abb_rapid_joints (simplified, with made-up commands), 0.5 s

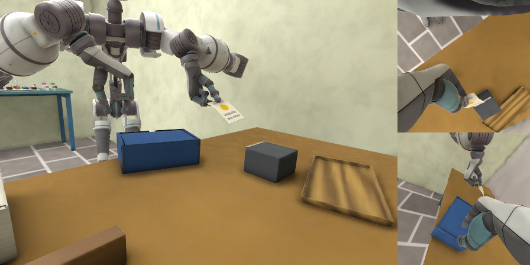R joints 77 32 -46 95 85 -84 -42, 707 -55 179, 1 0 -100, -1 100 0, 11, tips 21 36 153, 23 81 155, 9 54 93. L joints 84 54 -66 121 45 -93 -100, 706 275 197, 86 31 -41, 38 14 91, 0, tips 22 -50 153, 25 -66 154, 9 -56 78. Torso joints 466. Base. Camera 1409 -100 276, -89 40 -24, 40 92 4
T_ROB_R: MoveAbsJ [77.4,32.2,-46.5,95.3,84.5,-84.0,-42.2], v10, fine, tool0;
T_ROB_R: g_MoveTo 11.4;
T_ROB_R: Set_thumb [21.4,35.6,153.4];
T_ROB_R: Set_index [22.9,80.8,155.3];
T_ROB_R: Set_middle [9.0,54.1,92.5];
T_ROB_L: MoveAbsJ [83.7,53.7,-66.0,121.3,45.4,-93.2,-100.1], v10, fine, tool0;
T_ROB_L: g_MoveTo 0.0;
T_ROB_L: Set_thumb [21.6,-49.9,152.6];
T_ROB_L: Set_index [25.0,-65.6,153.7];
T_ROB_L: Set_middle [8.5,-55.9,78.2];
Set_torso [466.2];
Set_base [0.0,0.0,0.0];

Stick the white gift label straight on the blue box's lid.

T_ROB_R: MoveAbsJ [77.5,32.1,-46.5,95.1,84.5,-84.0,-42.2], v10, fine, tool0;
T_ROB_R: g_MoveTo 11.3;
T_ROB_R: Set_thumb [21.4,35.6,153.5];
T_ROB_R: Set_index [22.7,80.7,155.3];
T_ROB_R: Set_middle [8.9,54.1,92.6];
T_ROB_L: MoveAbsJ [83.6,53.0,-66.3,122.0,45.2,-93.6,-99.9], v20, fine, tool0;
T_ROB_L: g_MoveTo 0.6;
T_ROB_L: Set_thumb [22.7,-59.4,149.3];
T_ROB_L: Set_index [25.9,-57.8,150.9];
T_ROB_L: Set_middle [8.6,-55.9,78.1];
